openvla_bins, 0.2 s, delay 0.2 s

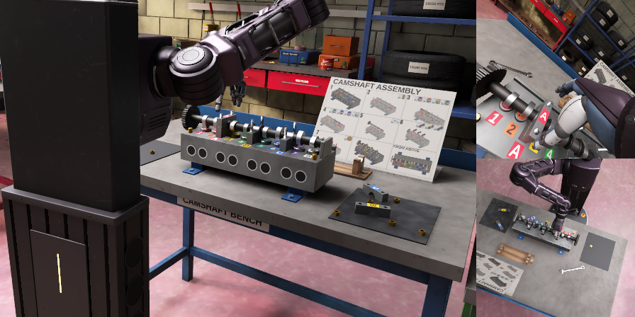R -30 -154 1295, -7 93 36, 52 -27 81, 81, tips 13 -11 103, 20 90 104, 5 89 105, -9 33 55, -18 33 49. Base. Camera 445, 5 -95 -31

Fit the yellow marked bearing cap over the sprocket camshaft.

128 128 128 128 128 128 254 128 128 128 128 128 128 128 128 128 128 128 128 128 128 128 128 128 128
